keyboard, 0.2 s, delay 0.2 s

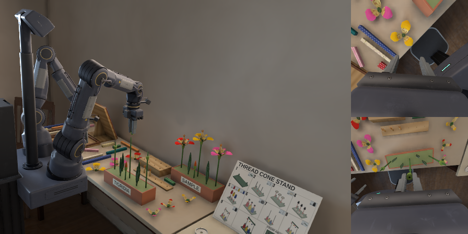R -173 586 1561, 0 100 0, 69 0 -72, 16. L -462 743 1719, 10 99 -1, -13 0 -99, 56. Base. Camera 925, 2 30 95, 100 -8 0

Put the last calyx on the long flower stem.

R> a3 f3 s5 x5
